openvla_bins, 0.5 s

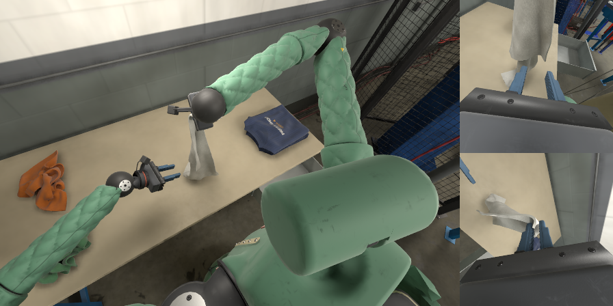R -122 -133 736, -32 -6 94, -26 -95 -15, 13. L -227 75 858, 68 -15 72, 59 70 -41, 38. Base. Camera 1828, 9 -56 -82

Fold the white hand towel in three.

128 128 128 128 128 128 14 158 129 141 133 126 115 95 128 128 128
